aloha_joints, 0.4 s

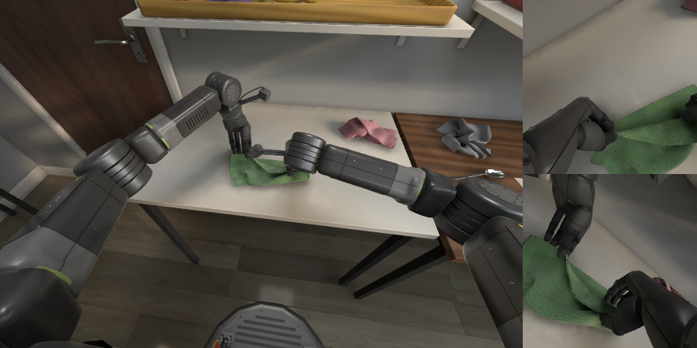R joints 74 20 -81 99 30 -83 76, 542 -10 44, 7 0 -100, 100 3 7, 20, tips 15 28 124, 21 63 125, 4 65 125, -12 63 122, -28 65 110. L joints 75 21 -62 61 66 -88 42, 589 130 40, -51 -20 -84, -85 -5 53, 0, tips 14 -41 125, 20 -50 125, 4 -51 125, -13 -47 121, -27 -49 110. Torso joints 235. Base. Head 8 46. Camera 120 12 536, 62 10 -78, 14 -99 -1
[1.304, 0.373, -1.077, 1.057, 1.155, -1.536, 0.732, 0.00, 0.014, -0.041, 0.125, 0.020, -0.050, 0.125, 0.004, -0.051, 0.125, -0.013, -0.047, 0.121, -0.027, -0.049, 0.110, 1.294, 0.352, -1.422, 1.720, 0.530, -1.445, 1.327, 0.21, 0.015, 0.028, 0.124, 0.021, 0.063, 0.125, 0.004, 0.065, 0.125, -0.012, 0.063, 0.122, -0.028, 0.065, 0.110, 0.235, 0.000, 0.000, 0.000, 0.141, 0.802]

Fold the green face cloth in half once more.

[1.304, 0.373, -1.077, 1.056, 1.155, -1.536, 0.731, 0.00, 0.019, -0.073, 0.109, 0.019, -0.031, 0.117, 0.005, -0.042, 0.120, -0.013, -0.048, 0.122, -0.027, -0.049, 0.110, 1.289, 0.354, -1.424, 1.739, 0.524, -1.458, 1.338, 0.09, 0.015, 0.035, 0.124, 0.021, 0.055, 0.125, 0.004, 0.058, 0.125, -0.012, 0.055, 0.122, -0.028, 0.055, 0.110, 0.235, 0.000, 0.000, 0.000, 0.143, 0.802]
